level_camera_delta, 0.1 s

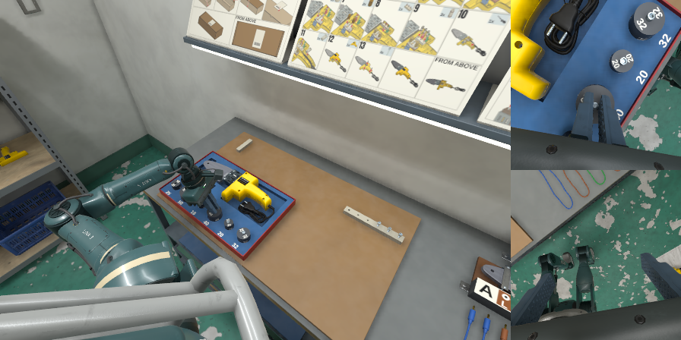R 319 402 -114, 0 100 0, 46 0 -89, 110. L -163 687 514, 32 94 -11, -35 0 -94, 8. Base. Camera 1561, -3 71 71, 100 4 0

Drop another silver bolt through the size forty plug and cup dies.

L500500500500500500516 B500500500
